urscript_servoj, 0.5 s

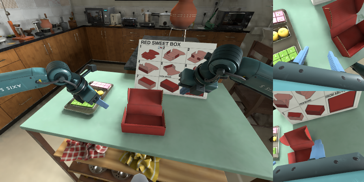R joints 78 51 -66 117 -114 85 70, 506 -181 150, 51 14 -85, -8 -97 -21, 0. L joints 92 56 -94 110 -93 57 7, 502 166 89, 33 -38 -86, -74 -67 1, 62. Torso joints 303. Base. Camera 116 2 444, 80 2 -60, 2 -100 0
servoj([1.3540, 0.8944, -1.1448, 2.0390, -1.9893, 1.4751, 1.2169]) # right
rq_move(255) # right
servoj([1.6063, 0.9792, -1.6444, 1.9173, -1.6153, 0.9934, 0.1237]) # left
rq_move(111) # left
set_torso([0.303])
set_base([0.000, 0.000, 0.0000])

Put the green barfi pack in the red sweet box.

servoj([1.5262, 1.0028, -1.5597, 1.6231, -1.2596, 1.1069, -0.6707]) # left
